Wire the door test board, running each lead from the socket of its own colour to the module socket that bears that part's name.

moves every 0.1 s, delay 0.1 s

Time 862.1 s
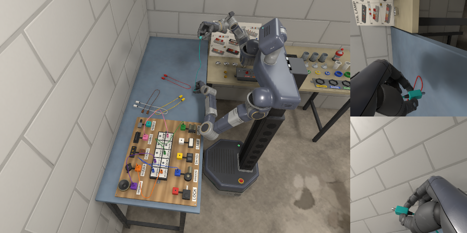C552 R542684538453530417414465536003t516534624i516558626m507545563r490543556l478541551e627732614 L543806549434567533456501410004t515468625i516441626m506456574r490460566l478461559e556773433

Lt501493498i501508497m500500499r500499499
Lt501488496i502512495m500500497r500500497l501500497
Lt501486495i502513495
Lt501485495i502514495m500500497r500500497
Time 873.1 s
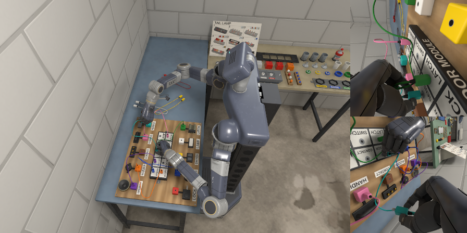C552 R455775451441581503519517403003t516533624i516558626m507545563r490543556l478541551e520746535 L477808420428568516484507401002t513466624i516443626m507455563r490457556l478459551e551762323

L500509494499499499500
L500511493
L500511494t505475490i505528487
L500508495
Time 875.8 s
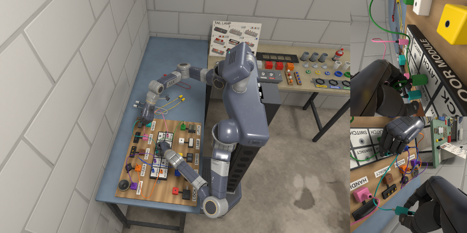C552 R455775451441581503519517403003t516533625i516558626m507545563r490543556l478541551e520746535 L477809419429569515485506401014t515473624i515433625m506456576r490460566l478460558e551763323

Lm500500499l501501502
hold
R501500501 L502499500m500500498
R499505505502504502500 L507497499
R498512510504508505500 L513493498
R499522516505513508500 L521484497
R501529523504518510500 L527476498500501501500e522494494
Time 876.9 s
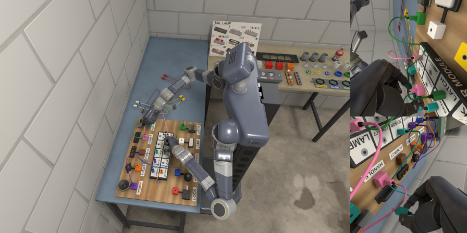C552 R457789465430568522486517402003t516533625i516557625m507545563r490543556l478541551e537760542 L490796422428567520479506403013t515473625i515433625m507456574r490460566l479461559e559761321

R504508528490496505500t501513496i502487495 L512487557495510500500m499500500
R499514521493495502500t501508498i500492497m500500499 L514489558495507499500e460544560
R498521513496496500500 L517490555500503501500e480541560
R500526506498498499500t499509497 L520491550506501505500e501533551
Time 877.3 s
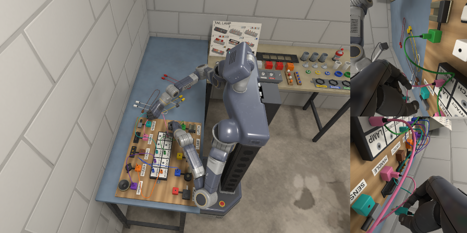C552 R460794476424565508489500401003t517533625i516557625m507545563r490543556l478541551e555760551 L495789447431568527464500407013t515473624i515434625m506456574r490460566l479461559e541778341

R502523500498498499500 L518492538508500506500
R502516499 L513494525508500505500
R501508499 L507497512505500503500
hold
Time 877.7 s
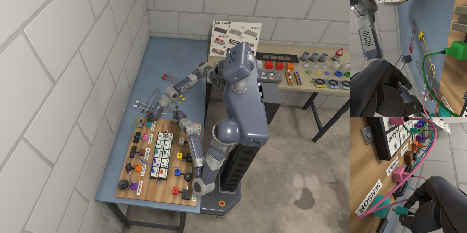C552 R460803478425565504492497400003t515533624i516558625m507545562r490543556l478541551e555759553 L502786465427560533463507407013t515473624i515434625m506456574r490460566l479461559e543789357

hold
hold
hold
hold
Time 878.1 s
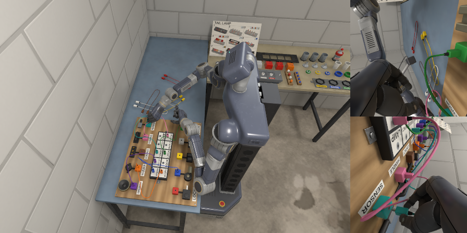C552 R460804477425566504492497400003t515533624i516558625m507545562r490543556l478541551e555759552 L502785466427559534463508407013t515473624i515434625m506456574r490460566l479461559e544789358

L501499499
R501498498 L501499498
hold
hold
hold
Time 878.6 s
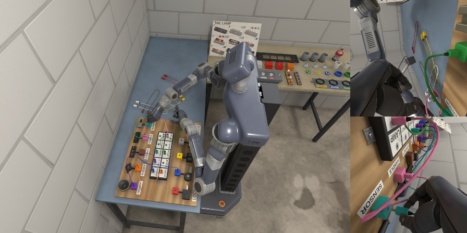C552 R460804477425566504492497400003t515533624i516558625m507545562r490543556l478541551e555759552 L502785465427559534463508407013t515473624i515434625m506456574r490460566l479461559e544789357

R501502499t501511497i502490497m500500501
R501505499i502489497
R501505499t501512497i502489496
R501503499
R501503499i502488496
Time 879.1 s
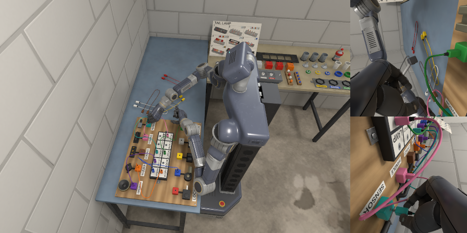C552 R460805477425566504492497400003t515534624i516558626m507545563r490543556l478541551e555760552 L502785465427559534463508407013t515473624i515434625m506456574r490460566l479461559e544789357

R501504499
R501504499
R501504500t501513496i501486495
Rt502515495i502484494
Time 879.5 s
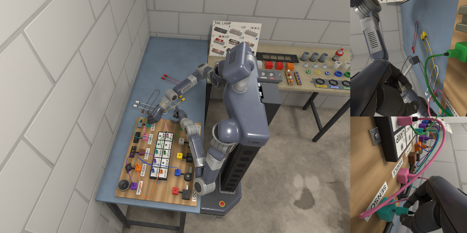C552 R460807477424565504492497400002t514534624i517558626m507545563r490543556l478541551e555760552 L502785465427559534463508407013t515473624i515434625m506456574r490460566l479461559e544789357

Rt503518494i503481493
R500502500t504520493i504479492
Rt504522492i504477490
Rt505524490i502474488
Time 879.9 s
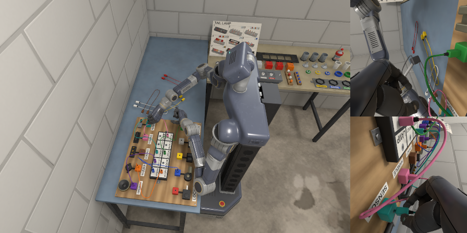C552 R460807476424565504492497400001t513535624i519558626m507545563r490543556l478541551e555760552 L502785465427559534463508407013t515473624i515434625m506456574r490460566l479461559e544789357

Rt505523491
Rt506519493i504480491m500500499
Rt505512496i502487495
Rt505512497
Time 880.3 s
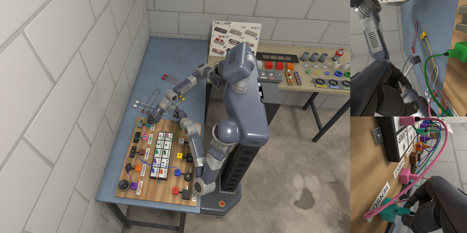C552 R460808477425566504492497400001t511535624i517557626m507545563r490543556l478541551e555760552 L502785465427559534463508407013t515473624i515434625m506456574r490460566l479461559e544789357

Rt504514496i500485494
Rt504512497i501487496
Ri502487496
hold
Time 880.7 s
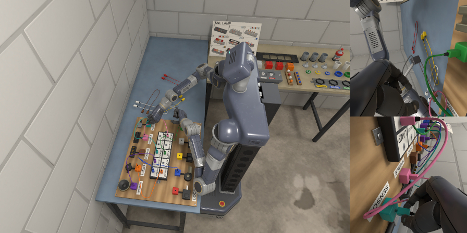C552 R460808477425566504492497400002t512534624i516557626m507545562r490543556l478541551e555760552 L502785465427559534463508407013t515473624i515434625m506456574r490460566l479461559e544789357

hold
R501500500
R501502502t504514496i502486495
R501503504
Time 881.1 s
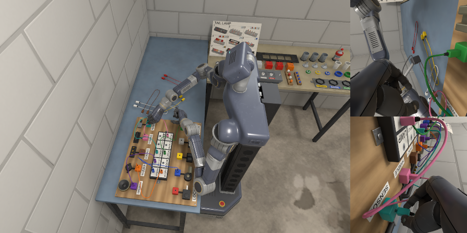C552 R460808477425566504492497400002t512534624i516557626m507545562r490543556l478541551e555760552 L502785465427559534463508407013t515473624i515434625m506456574r490460566l479461559e544789357

R501505506t505517495i503483494
R501508507t505520493i503481492
R500509506t505522492i504478491
R500510506t505524491i505475489
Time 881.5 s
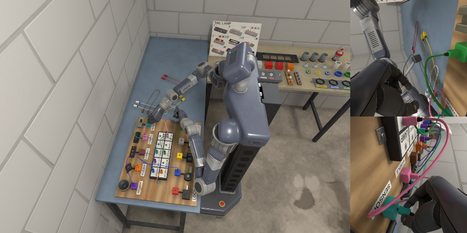C552 R460809478424565503492496400002t512535624i515558626m507545562r490543556l478541551e555758553 L502785465427559534463508407013t515473624i515434625m506456574r490460566l479461559e544789357

Rt506526490i506472487
Rt506527489i506470486
hold
hold
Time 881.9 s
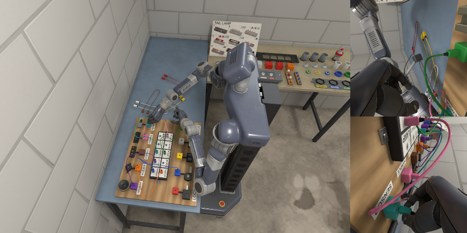C552 R460809478424565503493496400000t511537624i515560626m507545562r490543556l478541551e555757553 L502785465427559534463508407013t515473624i515434625m506456574r490460566l479461559e544789357

R500508506i506468485
R500509507t507527488
R500510508i506467484
R500511508t507527488
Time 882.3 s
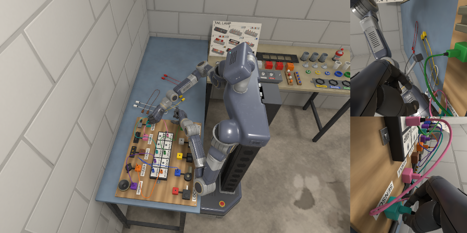C552 R460810478424565503493496400000t511538623i515560627m507545562r490543556l478541551e555757553 L502785465427559534463508407013t515473624i515434625m506456574r490460566l479461559e544789357

hold
hold
hold
R500505504
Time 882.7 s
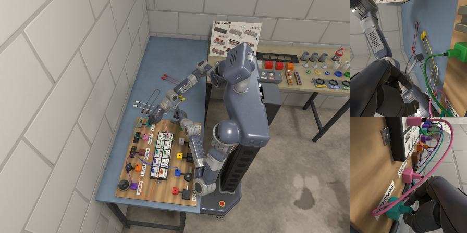C552 R460810478424565503493495400000t509539623i516561627m507545562r490543556l478541551e554756554 L502785465427559534463508407013t515473624i515434625m506456574r490460566l479461559e544789357

R500501501
R501499499
R501497499
hold
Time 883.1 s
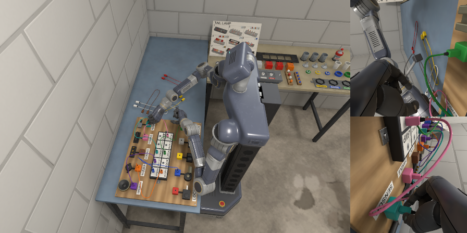C552 R460810478424565503492496400000t511538623i516561627m507545562r490543556l478541551e555759553 L502785465427559534463508407013t515473624i515434625m506456574r490460566l479461559e544789357

hold
Rm500500501
Rt505518492i503475489m500500502r500499502l500499501
Rt504502498i500492496m500499504r500499504l501498505
Rt504491501i499505499m499499509r500496507
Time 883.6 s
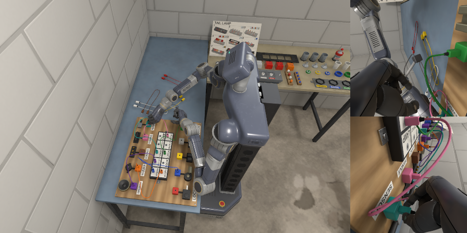C552 R460810478425566504492497400000t512538623i517560627m507545563r490543556l478541551e555759552 L502785465427559534463508407013t515473624i515434625m506456574r490460566l479461559e544789358

R502499500t503490501i498507499m499500508r500498508l500499504
Rt503490501i498507499m500500507r500499505
Rt500495500m500499503r500501503l500500502
Rt500499500i499501500m500500502
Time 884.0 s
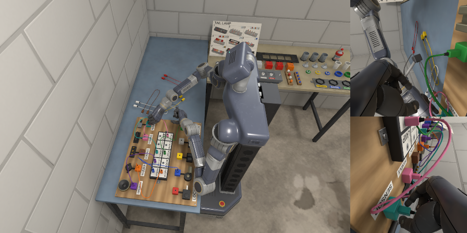C552 R460809478425566504492497400012t515528624i516566625m506544572r490540565l478539556e556759552 L502785465427559534463508407013t515473624i515434625m506456574r490460566l479461559e544789357

Rm500500501r500500501
Rl500500502
Ri500499500
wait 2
R503494499 L497497492500499500500
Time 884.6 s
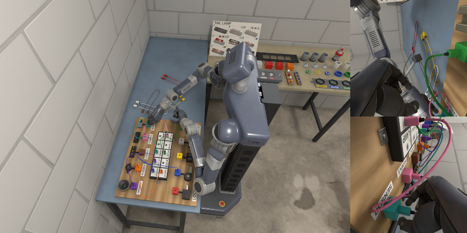C552 R460809478425566504492497400013t515527624i515567625m507544574r490540566l478539559e556759552 L502785465427559534463508407013t515473624i515434625m506456574r490460566l479461559e544789357

R505486499 L492495482499497499500
R510476498 L485491468497495497500e497491482
R518469498 L480487458496493496500
R530467500 L477485452496492495500
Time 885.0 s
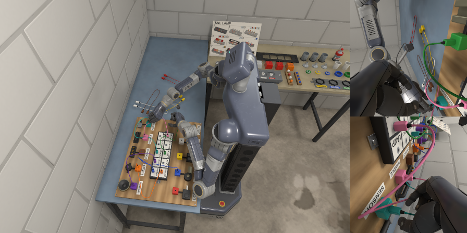C552 R463802478425566504492497400013t515527624i515567625m507544574r490540566l478539559e558759553 L497782455427562528469506405013t515473624i515434625m506456574r490460566l479461559e543787352

R540468501 L475485449495492495500
R547470501 L474485449495492496500
R548471500 L474485450495492496500
R539474493 L474485449495491495500
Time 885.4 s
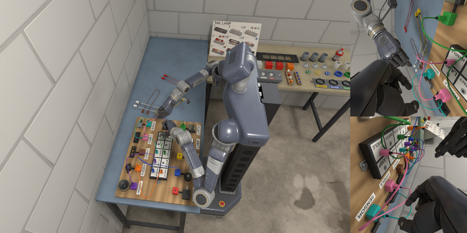C552 R481788478424565504492497400013t515527624i515567625m507544574r490540566l478539559e572757557 L485776432429569515481501402013t515473624i515434625m506456574r490460566l479461559e541777339

R527479482500501499500 L474485449495491495500
R508487466 L473485449495492495500
R493495453501502499500 L473485449495492495500
R487500445 L473486449495491495500
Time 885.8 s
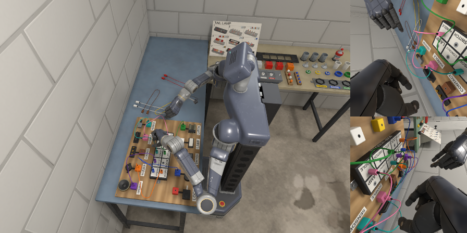C552 R489780468425566505491497400013t515527624i515567625m507544574r490540566l478539559e575762553 L473769409433575501493495400013t515473624i515434625m506456574r490460566l479461559e541766329

R488501441501500500500 L474486449495491495500
R493501439501498500500 L476485452495492496500
R498501439 L479486456495493497500
R500503440500501500500 L484490467496495497500
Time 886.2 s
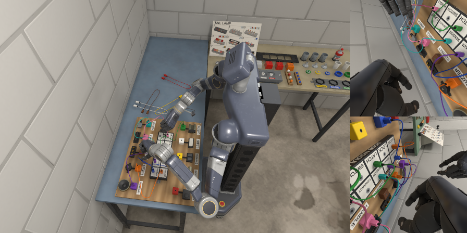C552 R484781442426567506491499400013t515527624i515567625m507544574r490540566l478539559e548778533 L462763386440579487505487401013t515473624i515434625m506456574r490460566l479461559e540757323

R500506441500503500500 L490493479498496498500
R500508441501506501500e464497444 L496496491
R500510441501508501500e467492442 L499498498
R500514449500507501500
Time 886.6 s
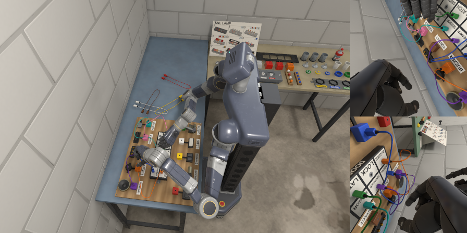C552 R484784415427567513483500401013t515527624i515567625m507544574r490540566l478539559e530780508 L458761378443580482509485402013t515473624i515434625m506456574r490460566l479461559e539753321

R499518461500505501500
R496523477499503501500
R495526491499502501500
R496522499
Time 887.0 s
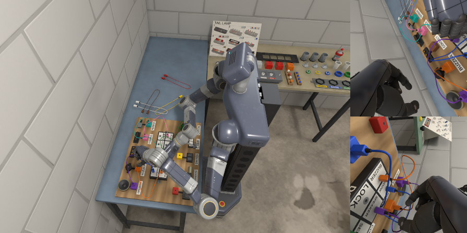C552 R483793401428567519475500403013t515527624i515567625m507544574r490540566l478539559e525779491 L458761378443580482509485402013t515473624i515434625m506456574r490460566l479461559e539752321

R498515501
R499507501
hold
hold
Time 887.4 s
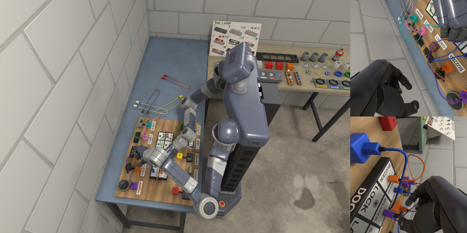C552 R482799401428567519475500403013t515527624i515567625m507544574r490540566l478539559e528781492 L458761378442580482509485402013t515473624i515434625m506456574r490460566l479461559e539752321

hold
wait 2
L501499502
R501499502 L501499503
hold
